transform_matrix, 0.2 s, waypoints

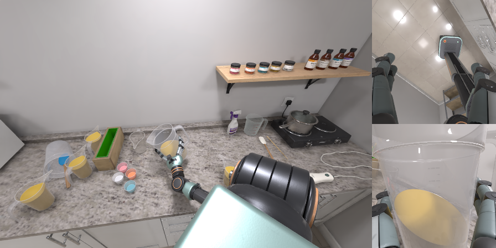R 531 -471 187, 81 -57 12, -56 -70 44, 126, tips 0 -76 144, 12 70 147, -12 71 147. L 315 325 574, 0 0 -100, 0 -100 0, 126, tips 0 75 145, 12 -74 147, -12 -74 147. Camera 106 -70 802, 48 -62 -62, -79 -61 0
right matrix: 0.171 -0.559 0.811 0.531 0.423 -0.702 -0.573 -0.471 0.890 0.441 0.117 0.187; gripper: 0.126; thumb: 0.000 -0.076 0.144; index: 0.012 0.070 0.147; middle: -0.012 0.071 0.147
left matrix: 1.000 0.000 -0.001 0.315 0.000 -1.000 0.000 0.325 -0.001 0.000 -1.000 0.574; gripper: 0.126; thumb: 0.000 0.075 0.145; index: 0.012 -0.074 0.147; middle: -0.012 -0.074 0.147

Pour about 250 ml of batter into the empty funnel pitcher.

right matrix: 0.270 -0.541 0.797 0.576 0.507 -0.624 -0.595 -0.489 0.818 0.565 0.106 0.188; gripper: 0.115; thumb: 0.000 -0.050 0.151; index: 0.012 0.049 0.152; middle: -0.012 0.047 0.151
left matrix: 1.000 0.000 0.000 0.314 0.000 -1.000 -0.001 0.327 0.000 0.001 -1.000 0.574
